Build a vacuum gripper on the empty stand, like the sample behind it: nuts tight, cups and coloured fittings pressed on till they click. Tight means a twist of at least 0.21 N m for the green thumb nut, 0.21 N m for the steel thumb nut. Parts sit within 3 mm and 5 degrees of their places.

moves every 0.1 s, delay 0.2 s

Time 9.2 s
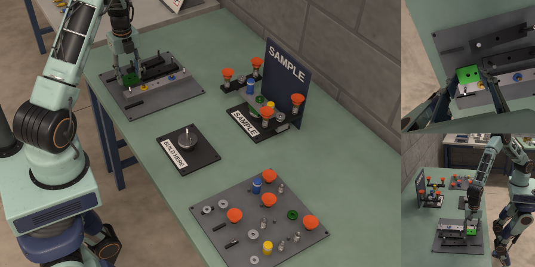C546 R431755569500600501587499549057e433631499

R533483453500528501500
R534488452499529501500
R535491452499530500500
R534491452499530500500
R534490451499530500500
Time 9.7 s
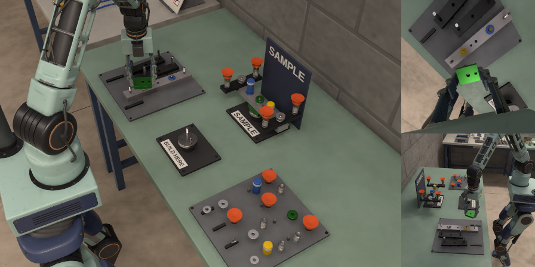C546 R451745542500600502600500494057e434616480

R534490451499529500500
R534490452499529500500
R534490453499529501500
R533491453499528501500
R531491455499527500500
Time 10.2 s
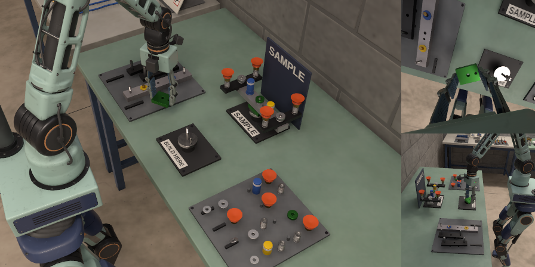C546 R470739515500600501580501441057e433609465

R527492462499524499500
R522495469499519500500
R517502477499514500500
R512509484499510500500
R506512492
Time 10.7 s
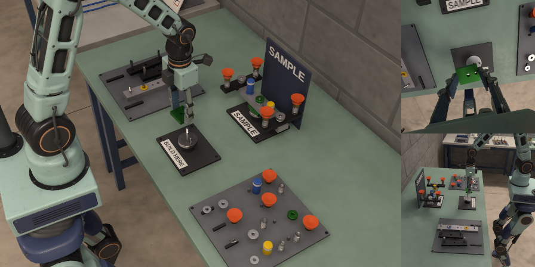C546 R483738497500600501553501415057e433607457

R502512498500501499500
R500508500
R499504500500500500500
hold
hold
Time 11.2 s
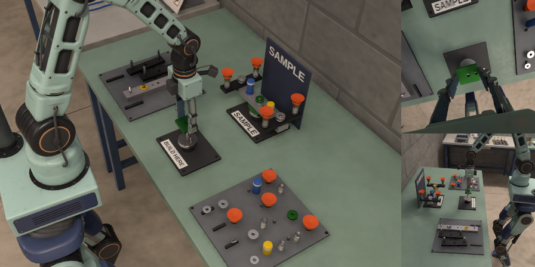C546 R484742496500600501551500414057e436608459

R500500501
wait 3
R501501500
R503502500
R502502500
R501502500
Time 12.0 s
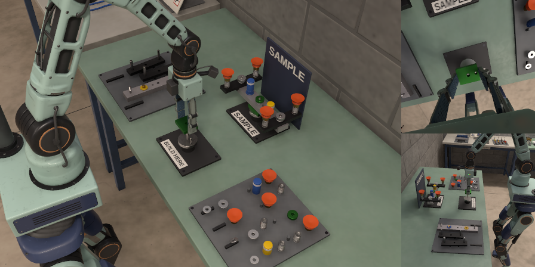C546 R485743496500600501551500414057e437609459

R500505500
R500508500
R500509500
R500508500
R500506500
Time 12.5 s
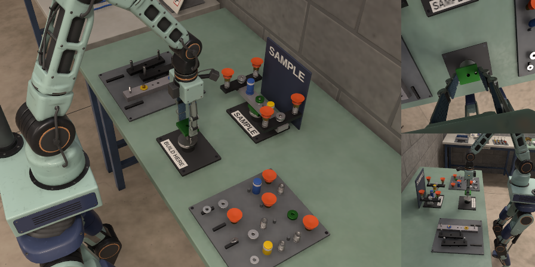C546 R485746496500600501551500414057e439610461

R500504500
hold
hold
hold
hold
hold
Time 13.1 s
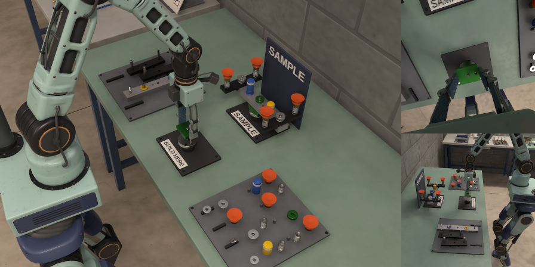C546 R485748496500600501551500414057e440611462

R499500500
R499501500
R500502500
R500503499
R500505500
R500507500
R500506500
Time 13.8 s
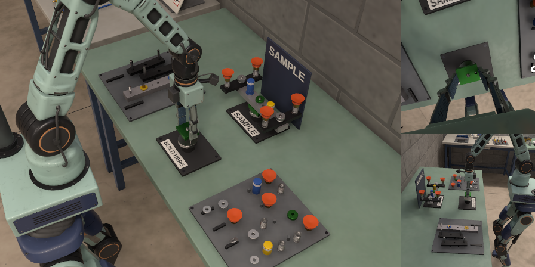C546 R485750496500600501551501414057e441611462

R500504500
R500502500
hold
hold
R500505500
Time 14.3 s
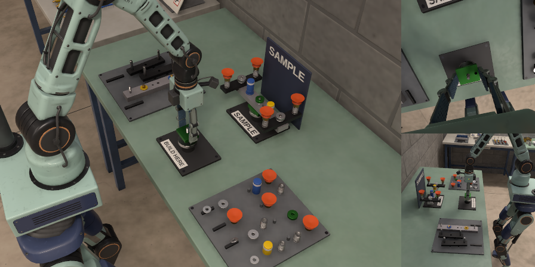C546 R485752496500600501551500414057e442612463

R500511500
R500512500
R500509500500500500510
R500504500
R500501500
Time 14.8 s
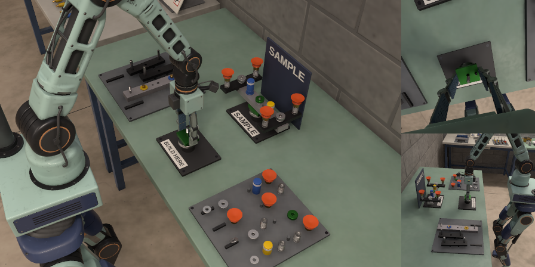C546 R485757496500600500551500414057e445614465

hold
R500499500
R500492500
R499483502500500500491
R496471509
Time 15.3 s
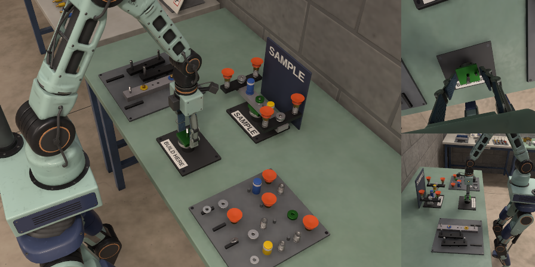C546 R485756496500600501551500414067e444614465

R493464519
R487472534
R482485547
R480497554
R479501557
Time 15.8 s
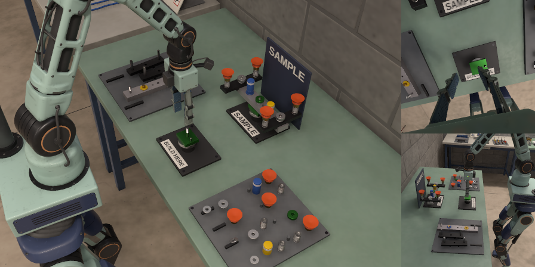C546 R479741510500600501551501414058e435610465

R479503555
R478503555501500500500
R478503556
R478503557
R479503557
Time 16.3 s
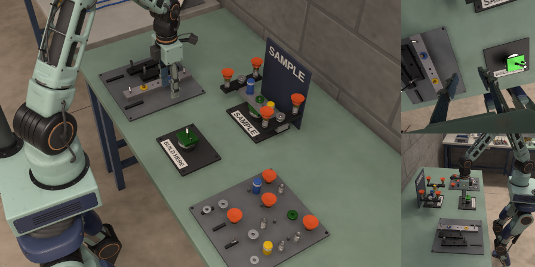C546 R467742541500600500550500414058e434617481

R479504555502500500500
R482512547
R486520536
R492526523
R496527510
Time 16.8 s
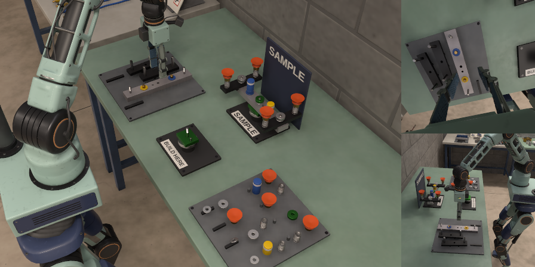C546 R456748568499600501550501414058e432630498

R500522502
R500515500
R500509500
R500504500
hold
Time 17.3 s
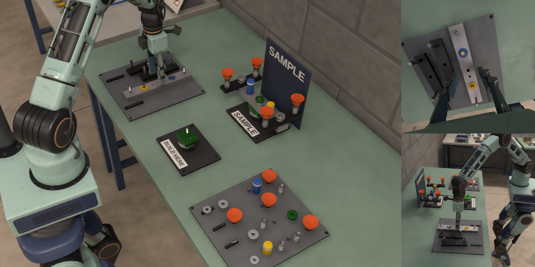C546 R455758571499600502550502414058e433636503

R501501500
hold
hold
hold
R500506500
R501512500499500499500
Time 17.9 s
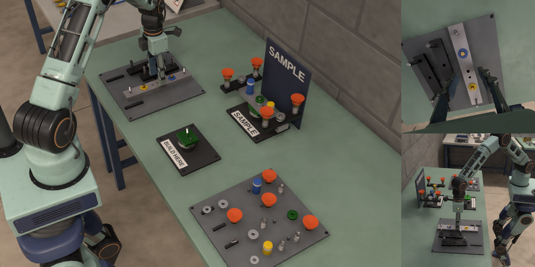C546 R455759571499600502550502414058e434636503

R501515500
R500516501
R501513500
R501509500
R500504500
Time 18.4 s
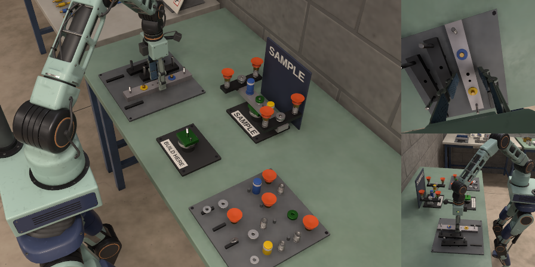C546 R455766571500600501550501414058e434641506

hold
R500500500500500500469
R500500500
hold
hold
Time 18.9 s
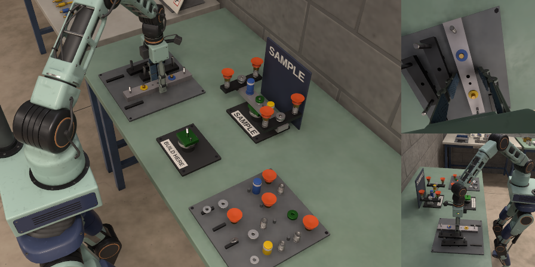C546 R455767571500600501550501414050e434641507

hold
hold
hold
hold
R500492499
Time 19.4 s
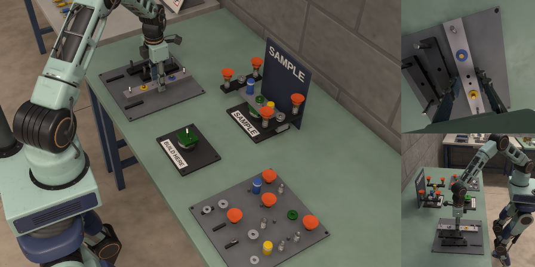C546 R455767572500600501550501414040e434641507

R501483497500499500500
R505472488500492500500
R510466474500485500500
R516468460500477500500
R519476451500471501500
R520480447499469501500
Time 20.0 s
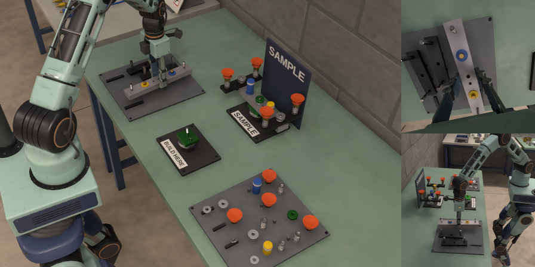C546 R460754561501600501569501427040e436629495

R520480446499469500500
R520479445499468500500
R521479445499468500500
R521479447499469500500
R520480448499469500500
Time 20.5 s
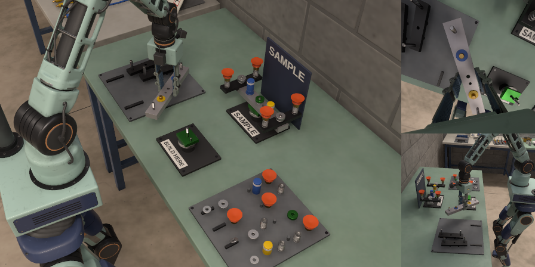C546 R470745534501600502597500475040e441615471

R519480449499469500500
R518481451499471500500
R516485457499475500500
R513492465499480500500
R509505475499485500500
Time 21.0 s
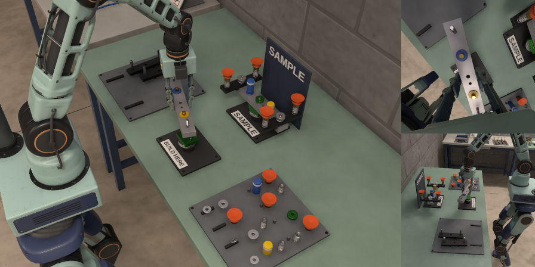C546 R481735506501600502595499532040e438607452

R505515486499491500500
R502517495499496500500
R501512499
R500507500
R500503500
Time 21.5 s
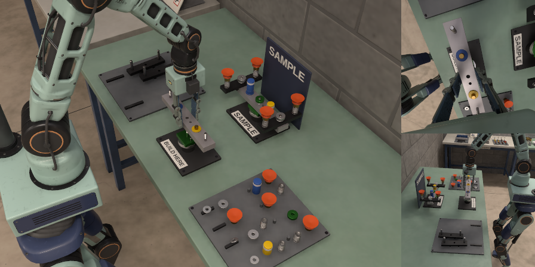C546 R485741496501600501586499551040e442609450

R500500500
hold
hold
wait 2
R499500500
R499502500
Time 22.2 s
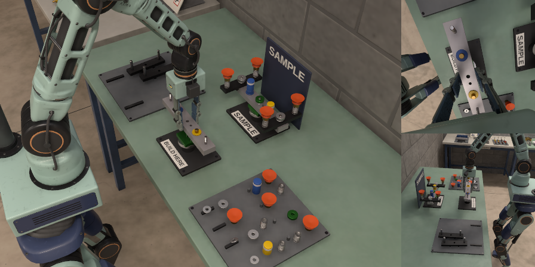C546 R485742496501600501586499551040e443609451

R499505500
R500506500
R500507500
R500507500
R500505500
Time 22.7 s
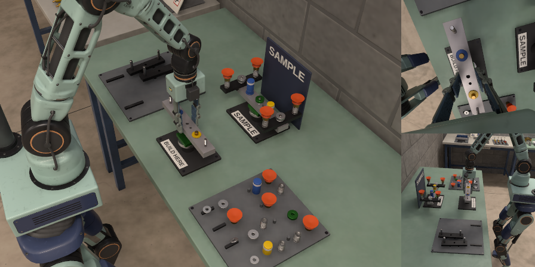C546 R485746496500600501586499551040e445611452

R500502499
hold
R499499500
hold
hold
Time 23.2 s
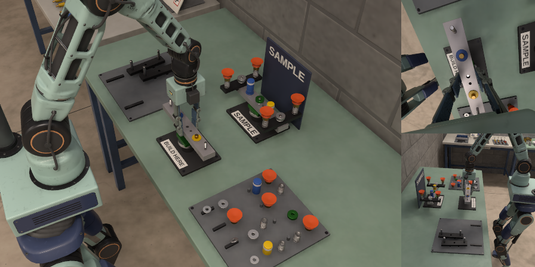C546 R484748496501600501586499550040e447611453

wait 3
R499499500
R499501500
R500504500
R500506500
R500505500
R500502500
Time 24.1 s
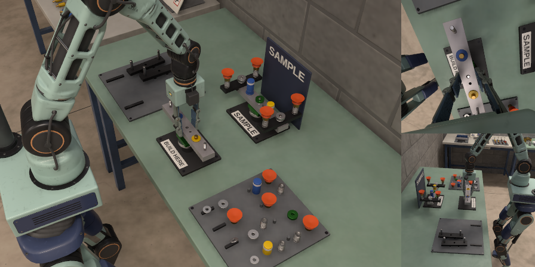C546 R484751496500600501586499551040e448612454

R500500500
hold
hold
hold
hold
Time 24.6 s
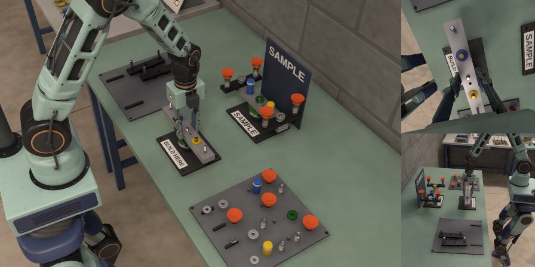C546 R484752496501600501586499551040e449613454

R500501500
R500506500500500500510
R500505500500500500509
hold
R499500499
R499499499
R500492500
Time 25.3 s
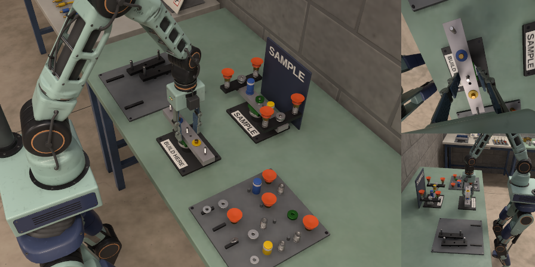C546 R484754496501600501586499550049e450614455

R500483498500501500484
R502471491500507500500
R504463481500515500500
R508471464500526501500
R511485450500536501500
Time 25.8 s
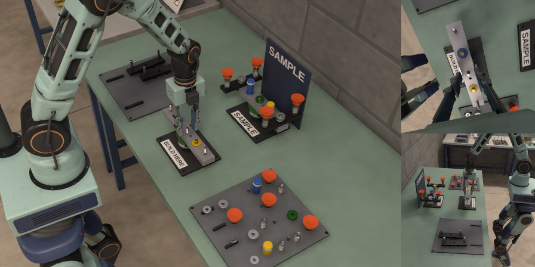C546 R486741492501600501592498540033e441608449

R514494442500543501500
R513499441500544501500
R513501442499543501500
R514502442499543500500
R513509443499543500500
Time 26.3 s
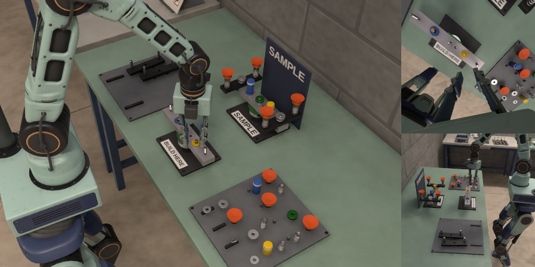C546 R492737465500600502596500472033e434605441

R512517448499539500500
R510529459499530500500
R507537474499519500500
R503536487499510500500
R501532494499505500500
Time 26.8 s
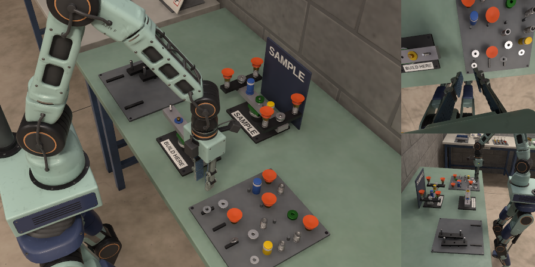C546 R499749437500600501554501416033e446609436

R500523498
R500516500
R500509501500499499500
R500504501
hold
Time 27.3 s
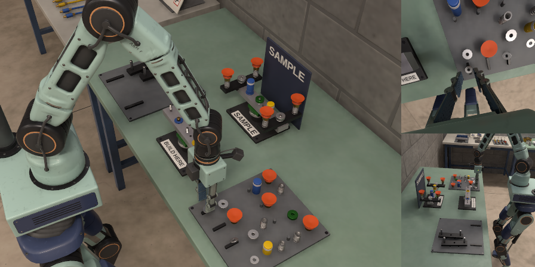C546 R499761436500600501550501413033e455615436

R500501500
hold
hold
hold
R501506499
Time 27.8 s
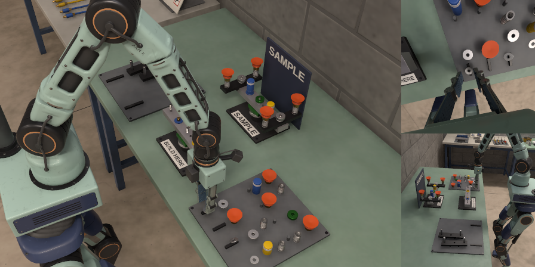C546 R499762436501600501550500414033e456615436

R503511499
R503511499
R501509500
R500504500
hold
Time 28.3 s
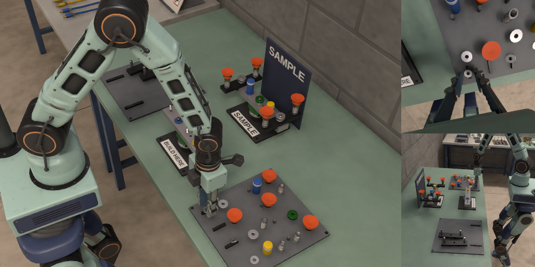C546 R500766435500600501550500414033e460618435

hold
R500500500499500500482
hold
R500500500500500500500
hold
hold
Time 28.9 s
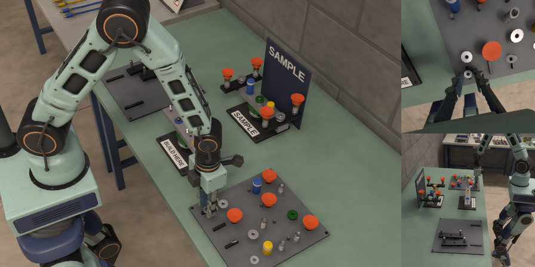C546 R500766435501600500550500414024e460618436

hold
hold
hold
R500493500
R500483502
R498469508
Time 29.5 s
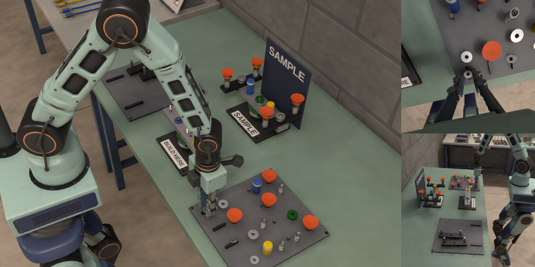C546 R500765435501600500550500414023e459617436

R496459516
R492462530500501500500
R489469544
R487477552500501501500
R487483554500502501500
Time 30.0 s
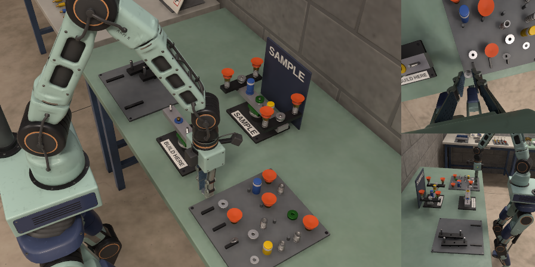C546 R497747448502600500550499413023e442608441

R488484556
R488485554501501500500
R487486552
R487486551501501501500
R489490546501501501500
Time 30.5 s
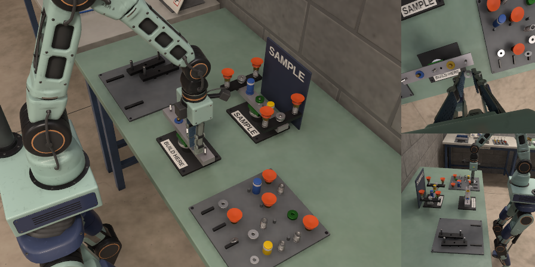C546 R490739475501600500548499412023e434605449

R491496538501501500500
R494508526501501500500
R497518515
R499519506
R500513501
